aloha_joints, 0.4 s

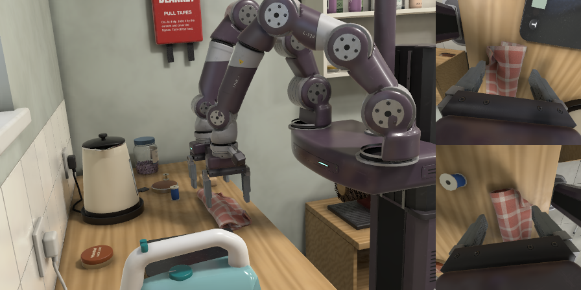R joints 1 18 32 109 0 22 -96, 383 -194 70, -1 0 -100, -99 -10 1, 90. L joints -35 31 20 102 0 27 -58, 374 -30 69, 0 0 -100, 100 -5 0, 89. Torso joints 783. Base. Camera 624 969 478, -22 -94 -25, -97 24 -7
[-0.610, 0.536, 0.342, 1.786, -0.003, 0.476, -1.012, 0.95, 0.012, 0.314, 0.555, 1.897, -0.006, 0.387, -1.678, 0.96, 0.783, 0.000, 0.000, 0.000]

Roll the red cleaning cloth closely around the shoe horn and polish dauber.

[-0.609, 0.547, 0.337, 1.766, -0.007, 0.482, -0.929, 0.95, 0.005, 0.326, 0.549, 1.881, 0.001, 0.397, -1.605, 0.96, 0.783, 0.000, 0.000, 0.000]
